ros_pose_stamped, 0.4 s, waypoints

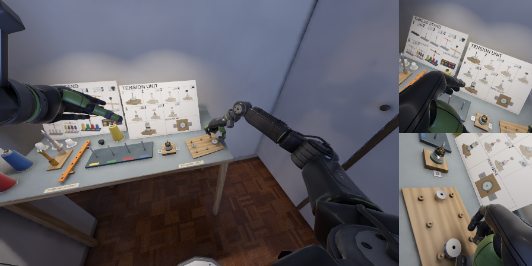R 597 -276 44, 0 2 -100, 71 70 2, 27, tips 16 18 107, 16 76 108, 7 43 74, -10 40 66, -21 39 59. L 464 102 349, 35 -66 -67, -87 -50 4, 96, tips 15 12 123, 21 -106 124, 4 -106 125, -13 -107 122, -28 -104 102. Camera 104 -27 522, 73 -24 -63, -31 -95 0
right_pose: {position: {x: 0.5967, y: -0.2757, z: 0.0444}, orientation: {x: -0.386, y: -0.923, z: -0.009, w: 0.003}}
right_gripper: {position: 0.0265}
right_thumb: {thumb_x: 0.0162, thumb_y: 0.0180, thumb_z: 0.1066}
right_index: {index_x: 0.0163, index_y: 0.0755, index_z: 0.1077}
right_middle: {middle_x: 0.0066, middle_y: 0.0435, middle_z: 0.0741}
right_ring: {ring_x: -0.0098, ring_y: 0.0403, ring_z: 0.0660}
right_little: {little_x: -0.0210, little_y: 0.0388, little_z: 0.0594}
left_pose: {position: {x: 0.4642, y: 0.1024, z: 0.3491}, orientation: {x: 0.794, y: -0.450, z: 0.344, w: 0.222}}
left_gripper: {position: 0.0960}
left_thumb: {thumb_x: 0.0150, thumb_y: 0.0120, thumb_z: 0.1231}
left_index: {index_x: 0.0211, index_y: -0.1056, index_z: 0.1242}
left_middle: {middle_x: 0.0040, middle_y: -0.1062, middle_z: 0.1253}
left_ring: {ring_x: -0.0126, ring_y: -0.1069, ring_z: 0.1215}
left_little: {little_x: -0.0282, little_y: -0.1044, little_z: 0.1022}

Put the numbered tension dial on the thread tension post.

right_pose: {position: {x: 0.5928, y: -0.2745, z: 0.0045}, orientation: {x: -0.301, y: -0.954, z: 0.004, w: 0.005}}
right_gripper: {position: 0.0262}
right_thumb: {thumb_x: 0.0161, thumb_y: 0.0179, thumb_z: 0.1066}
right_index: {index_x: 0.0164, index_y: 0.0758, index_z: 0.1076}
right_middle: {middle_x: 0.0066, middle_y: 0.0435, middle_z: 0.0738}
right_ring: {ring_x: -0.0099, ring_y: 0.0403, ring_z: 0.0657}
right_little: {little_x: -0.0206, little_y: 0.0389, little_z: 0.0594}
left_pose: {position: {x: 0.4640, y: 0.1025, z: 0.3493}, orientation: {x: 0.794, y: -0.450, z: 0.344, w: 0.222}}
